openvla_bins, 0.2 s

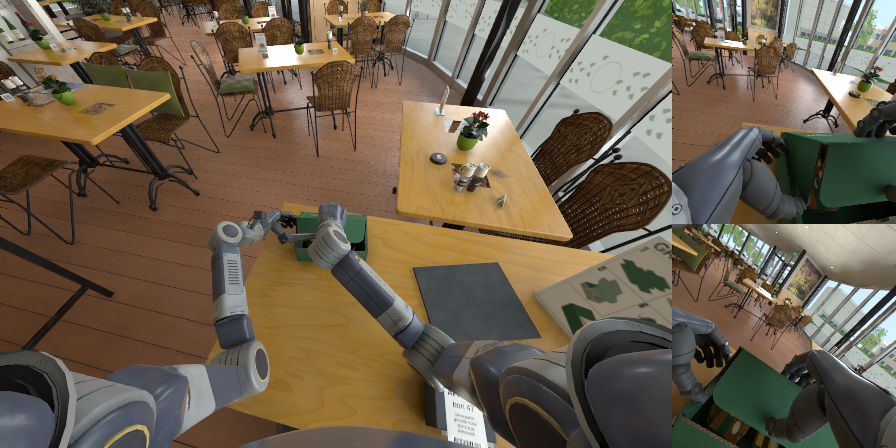R -30 3 691, -3 30 95, 4 -95 30, 57, tips 15 11 124, 21 82 125, 4 82 125, -12 81 122, -27 81 110. L -137 21 756, 71 39 59, 10 77 -63, 65, tips 18 -6 124, 23 -88 126, 4 -86 125, -12 -83 122, -27 -85 109. Base. Head -3 52. Camera 697, 0 -62 -78

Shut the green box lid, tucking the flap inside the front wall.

128 128 128 128 128 128 109 128 128 128 128 128 128 128 128 128 128 128 128 128 127 128 128 128 128 128 128 128 134 128 129 128 128 128 128 128 128 128 128 128 128 128 129 128 128 128 128 128 128
